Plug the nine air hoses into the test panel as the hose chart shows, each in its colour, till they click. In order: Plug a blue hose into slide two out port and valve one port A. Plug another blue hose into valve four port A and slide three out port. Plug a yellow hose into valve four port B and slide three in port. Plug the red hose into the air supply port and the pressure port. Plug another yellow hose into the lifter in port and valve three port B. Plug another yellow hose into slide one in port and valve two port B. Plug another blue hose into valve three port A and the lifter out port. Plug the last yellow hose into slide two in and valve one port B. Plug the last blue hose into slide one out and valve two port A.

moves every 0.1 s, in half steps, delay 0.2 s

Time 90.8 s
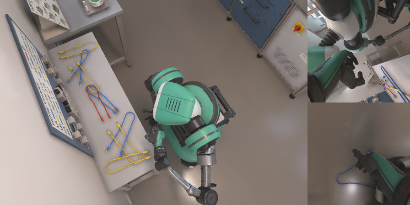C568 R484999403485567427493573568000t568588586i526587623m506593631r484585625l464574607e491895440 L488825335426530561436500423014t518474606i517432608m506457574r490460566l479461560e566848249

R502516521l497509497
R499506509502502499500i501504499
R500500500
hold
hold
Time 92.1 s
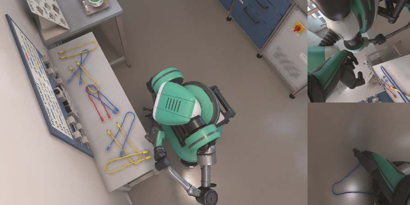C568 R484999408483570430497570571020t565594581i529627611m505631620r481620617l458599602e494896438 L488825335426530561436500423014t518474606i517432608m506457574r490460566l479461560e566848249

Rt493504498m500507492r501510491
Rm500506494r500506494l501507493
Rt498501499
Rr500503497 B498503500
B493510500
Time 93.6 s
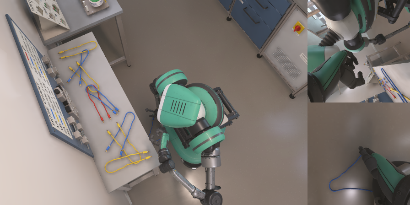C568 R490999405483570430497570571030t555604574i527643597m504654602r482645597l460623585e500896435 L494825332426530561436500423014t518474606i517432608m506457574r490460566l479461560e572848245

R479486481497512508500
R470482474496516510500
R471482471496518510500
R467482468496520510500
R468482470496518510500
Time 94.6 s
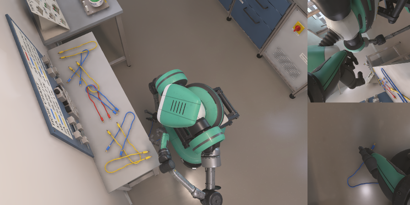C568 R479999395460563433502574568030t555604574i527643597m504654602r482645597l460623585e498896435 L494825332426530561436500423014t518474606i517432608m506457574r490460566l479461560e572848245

hold
R500498500
hold
hold
R505504511
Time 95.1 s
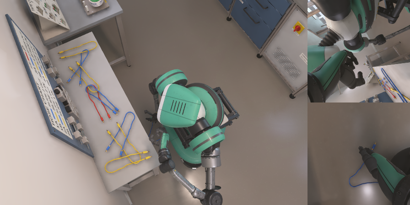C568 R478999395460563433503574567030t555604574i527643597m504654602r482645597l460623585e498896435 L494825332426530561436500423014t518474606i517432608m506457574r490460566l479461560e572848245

R508506525
R513512536
R512514539
R513518536
R508518531
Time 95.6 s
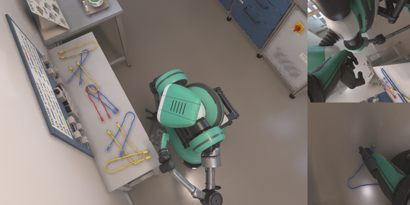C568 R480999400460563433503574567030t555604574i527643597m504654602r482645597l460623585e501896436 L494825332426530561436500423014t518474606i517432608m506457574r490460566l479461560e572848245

R508520518
R503518507
R501512502500500500500
hold
hold
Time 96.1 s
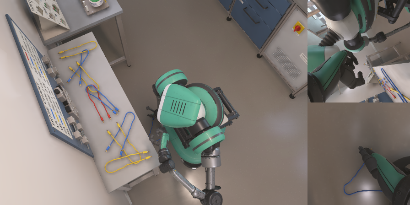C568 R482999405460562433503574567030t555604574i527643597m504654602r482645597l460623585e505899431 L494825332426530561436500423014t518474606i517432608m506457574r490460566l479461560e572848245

hold
hold
hold
R499502498
R499506498
R499510498
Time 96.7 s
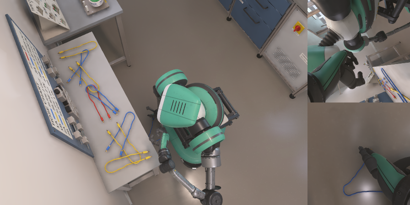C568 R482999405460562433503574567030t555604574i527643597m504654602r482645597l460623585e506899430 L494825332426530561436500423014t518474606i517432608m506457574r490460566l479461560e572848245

R500510500
hold
Rm499500499
hold
hold
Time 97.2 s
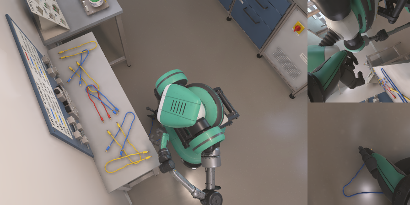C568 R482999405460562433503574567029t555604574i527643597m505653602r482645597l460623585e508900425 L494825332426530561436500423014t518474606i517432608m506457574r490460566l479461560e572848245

Rm499500500
hold
R500500500
R500502500m498500501
R497504499
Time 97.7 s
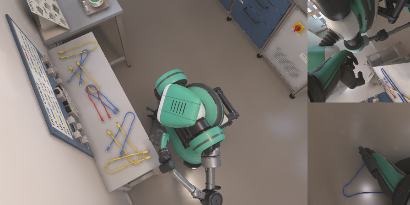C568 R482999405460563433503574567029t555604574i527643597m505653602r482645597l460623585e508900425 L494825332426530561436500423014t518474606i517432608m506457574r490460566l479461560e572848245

R497506499m498500500
R496506502
Rm500500499
Rm500501499
hold
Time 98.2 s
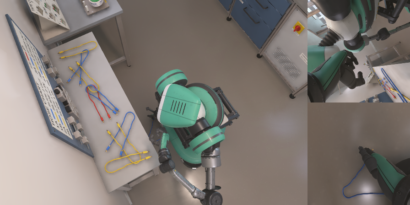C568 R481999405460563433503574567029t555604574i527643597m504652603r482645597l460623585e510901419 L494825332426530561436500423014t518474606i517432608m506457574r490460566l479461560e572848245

hold
Rt504498501i499499501
Rt524479509i498496503m500498501r501499501
Rt530447526i496492507m500491504r502498501l501501500
Rt509415538i495489508m500486505r504492505l505501499
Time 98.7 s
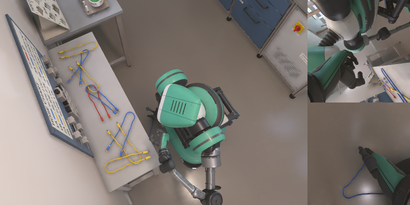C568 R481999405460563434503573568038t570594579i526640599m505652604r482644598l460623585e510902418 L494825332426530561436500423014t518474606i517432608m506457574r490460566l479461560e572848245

Rt465398532i496491506m499482503r504491505l507502499
Rt435413511r504490505l507502499
Rt443445493m499493499r503494502
Rt469473488r502496501
Rt493488493
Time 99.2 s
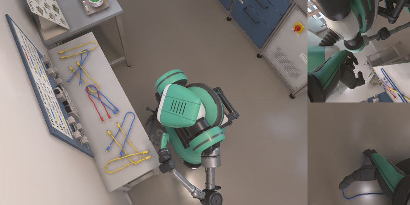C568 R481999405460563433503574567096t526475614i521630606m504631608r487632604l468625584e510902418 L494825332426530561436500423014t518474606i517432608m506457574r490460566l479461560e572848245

Rt497496495
Rt497499498
Rt497500499
hold
R499498498
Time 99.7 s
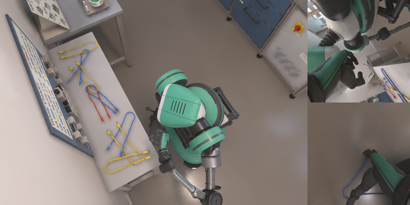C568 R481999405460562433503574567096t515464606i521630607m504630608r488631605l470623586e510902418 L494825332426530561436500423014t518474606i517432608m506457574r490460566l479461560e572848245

R499496498498500501500
R499490498
R497486499499500503500
R498482501
R500482500500500500500
R501484502501500497500
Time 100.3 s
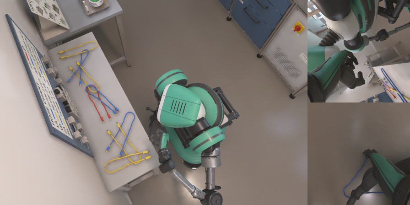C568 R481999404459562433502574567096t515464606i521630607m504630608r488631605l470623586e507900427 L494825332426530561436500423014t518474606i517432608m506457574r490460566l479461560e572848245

R502488499
hold
R500498500
hold
hold
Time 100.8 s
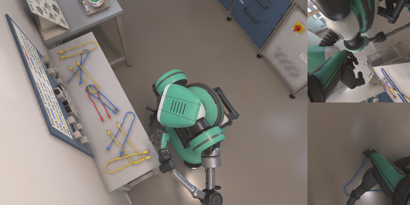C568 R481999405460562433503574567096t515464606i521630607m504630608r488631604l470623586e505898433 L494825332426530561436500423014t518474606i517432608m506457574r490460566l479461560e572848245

R503500501501498497500
R518502512502490488500
R548502532500476474500
R580496552498466460500
R587488559499468455500
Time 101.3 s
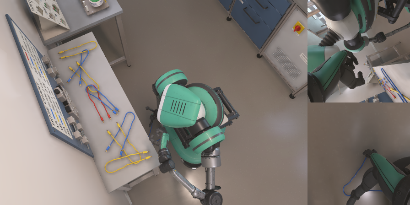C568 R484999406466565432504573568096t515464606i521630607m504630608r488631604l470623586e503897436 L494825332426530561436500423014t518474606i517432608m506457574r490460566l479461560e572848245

R564486545500478468500
R531492524499488483500
hold
hold
hold
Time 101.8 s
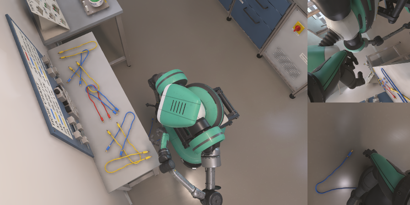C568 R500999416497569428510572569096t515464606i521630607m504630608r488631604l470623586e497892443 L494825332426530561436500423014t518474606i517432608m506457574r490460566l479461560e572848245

B501500500
B507497500
B517492500
B525488500
B528487500
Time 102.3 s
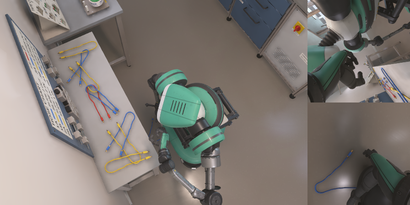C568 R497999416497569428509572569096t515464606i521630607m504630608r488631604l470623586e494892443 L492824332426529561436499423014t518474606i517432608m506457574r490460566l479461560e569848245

B524489501
B516493501
hold
hold
hold
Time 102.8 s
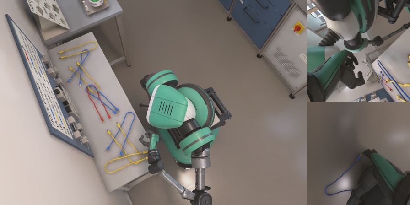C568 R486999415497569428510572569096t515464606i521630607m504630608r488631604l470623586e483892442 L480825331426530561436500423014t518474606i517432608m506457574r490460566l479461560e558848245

hold
hold
hold
hold
R501502497
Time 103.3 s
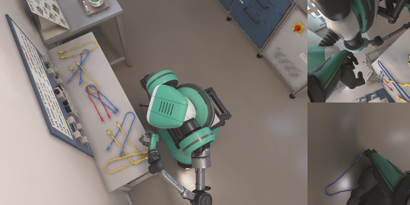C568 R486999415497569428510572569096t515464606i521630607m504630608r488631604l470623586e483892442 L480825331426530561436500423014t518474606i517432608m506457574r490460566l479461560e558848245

R504510490502498499500
R507522471504496498500
R503530455504494498500
R498530449503494501500
R499520451
R505510459l500502498
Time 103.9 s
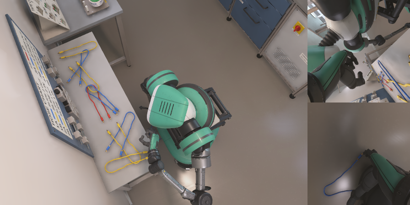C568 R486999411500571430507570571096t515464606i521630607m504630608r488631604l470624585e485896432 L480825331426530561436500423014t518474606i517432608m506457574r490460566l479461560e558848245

R508506466
Rl500502498
hold
hold
R508504477
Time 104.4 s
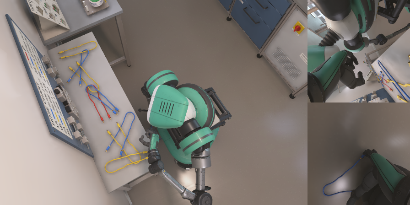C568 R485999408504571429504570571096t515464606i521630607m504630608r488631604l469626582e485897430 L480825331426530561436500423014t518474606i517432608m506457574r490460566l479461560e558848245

R504498494501510502500
R501490517
R499486535
R498486538504506500500
Rl500500499
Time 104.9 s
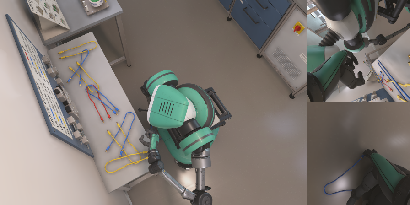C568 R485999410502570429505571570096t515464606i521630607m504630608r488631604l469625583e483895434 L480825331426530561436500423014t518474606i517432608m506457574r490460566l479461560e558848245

hold
Rl500500499
hold
hold
hold
hold
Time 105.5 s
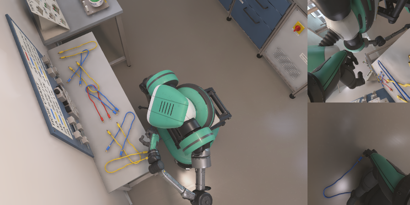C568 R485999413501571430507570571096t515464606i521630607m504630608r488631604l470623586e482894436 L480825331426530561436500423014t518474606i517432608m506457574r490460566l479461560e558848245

R499500503
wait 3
B498500500
B491500500
B479500500
B465500500
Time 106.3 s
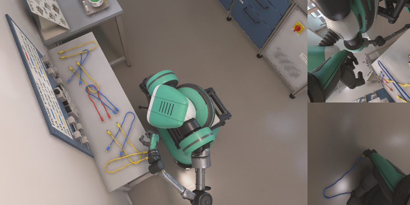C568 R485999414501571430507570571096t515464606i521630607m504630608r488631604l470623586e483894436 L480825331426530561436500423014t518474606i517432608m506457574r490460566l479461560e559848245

B453500500
B444500500
B437500500
B432500500
B430500500
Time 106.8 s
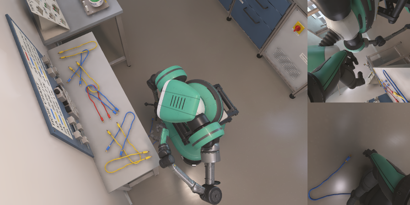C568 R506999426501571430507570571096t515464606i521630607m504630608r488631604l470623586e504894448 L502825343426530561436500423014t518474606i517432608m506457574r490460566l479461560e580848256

B432500500
B436500499
B443500499
B451500500
B463500500
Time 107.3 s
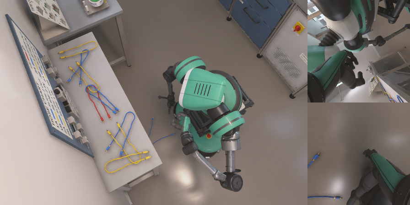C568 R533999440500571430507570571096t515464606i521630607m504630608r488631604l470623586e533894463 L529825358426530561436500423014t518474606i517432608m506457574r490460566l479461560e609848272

B475500500
hold
hold
hold
hold
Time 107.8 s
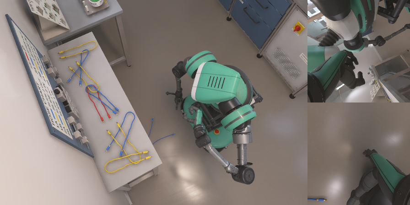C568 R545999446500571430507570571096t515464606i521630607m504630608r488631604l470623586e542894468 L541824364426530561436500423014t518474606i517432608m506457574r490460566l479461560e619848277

hold
hold
hold
hold
R492498501500510500500
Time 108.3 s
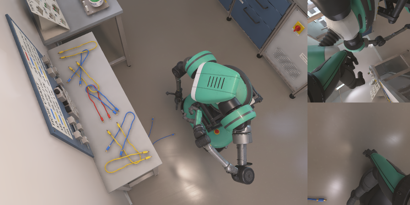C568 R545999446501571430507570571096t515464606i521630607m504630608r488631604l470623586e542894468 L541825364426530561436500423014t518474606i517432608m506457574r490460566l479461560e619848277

R476496505501530502500
R458494513502558504500
R443490519502582504500e490492513
R436486524502596504500e486490512
R438484528500596504500e486488512
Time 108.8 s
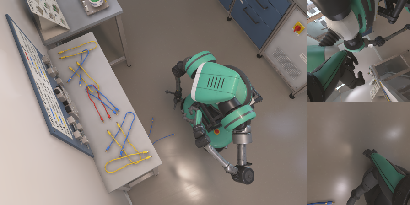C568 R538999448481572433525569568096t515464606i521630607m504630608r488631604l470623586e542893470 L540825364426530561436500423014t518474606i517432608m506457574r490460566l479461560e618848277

R451486527498582505500e492490512
R466490518497556503500e495494509
R485496511498528501500
R495498504
hold
